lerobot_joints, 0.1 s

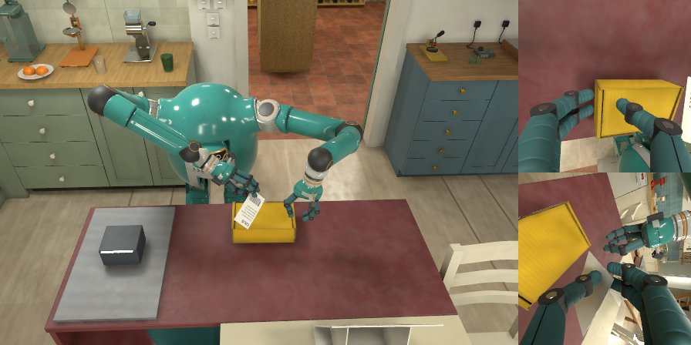R joints 147 45 -113 113 -128 5 -94, 448 162 215, 26 80 -54, 34 45 83, 6, tips 0 -12 145, 12 11 146, -12 11 146. L joints 82 82 -42 98 -74 99 -52, 482 311 145, 0 -20 -98, -2 -98 20, 29, tips 0 24 145, 12 -22 147, -12 -22 146. Torso joints 437. Base. Camera 1412 144 1113, -76 3 -64, 4 100 0
{"right_j1.pos": 147.1, "right_j2.pos": 44.9, "right_j3.pos": -113.4, "right_j4.pos": 113.2, "right_j5.pos": -128.0, "right_j6.pos": 5.4, "right_j7.pos": -93.9, "right_grip.pos": 5, "right_thumb_x.pos": 0.0, "right_thumb_y.pos": -12.3, "right_thumb_z.pos": 144.6, "right_index_x.pos": 11.5, "right_index_y.pos": 11.3, "right_index_z.pos": 146.4, "right_middle_x.pos": -11.5, "right_middle_y.pos": 10.9, "right_middle_z.pos": 146.2, "left_j1.pos": 82.1, "left_j2.pos": 82.0, "left_j3.pos": -41.6, "left_j4.pos": 98.0, "left_j5.pos": -74.1, "left_j6.pos": 99.1, "left_j7.pos": -51.7, "left_grip.pos": 23, "left_thumb_x.pos": 0.0, "left_thumb_y.pos": 24.1, "left_thumb_z.pos": 145.2, "left_index_x.pos": 11.5, "left_index_y.pos": -22.4, "left_index_z.pos": 146.5, "left_middle_x.pos": -11.5, "left_middle_y.pos": -22.5, "left_middle_z.pos": 146.5, "t1.pos": 436.7, "forward.pos": 0.0, "left.pos": 0.0, "turn_left.pos": 0.0}

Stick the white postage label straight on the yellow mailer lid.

{"right_j1.pos": 149.2, "right_j2.pos": 41.4, "right_j3.pos": -116.9, "right_j4.pos": 110.8, "right_j5.pos": -129.5, "right_j6.pos": -4.3, "right_j7.pos": -96.8, "right_grip.pos": 5, "right_thumb_x.pos": 0.0, "right_thumb_y.pos": -11.9, "right_thumb_z.pos": 144.3, "right_index_x.pos": 11.5, "right_index_y.pos": 11.1, "right_index_z.pos": 146.5, "right_middle_x.pos": -11.5, "right_middle_y.pos": 11.0, "right_middle_z.pos": 146.1, "left_j1.pos": 82.1, "left_j2.pos": 82.1, "left_j3.pos": -41.6, "left_j4.pos": 98.0, "left_j5.pos": -74.1, "left_j6.pos": 99.0, "left_j7.pos": -51.7, "left_grip.pos": 24, "left_thumb_x.pos": 0.0, "left_thumb_y.pos": 24.4, "left_thumb_z.pos": 145.3, "left_index_x.pos": 11.5, "left_index_y.pos": -22.6, "left_index_z.pos": 146.6, "left_middle_x.pos": -11.5, "left_middle_y.pos": -22.5, "left_middle_z.pos": 146.6, "t1.pos": 436.7, "forward.pos": 0.0, "left.pos": 0.1, "turn_left.pos": 0.0}
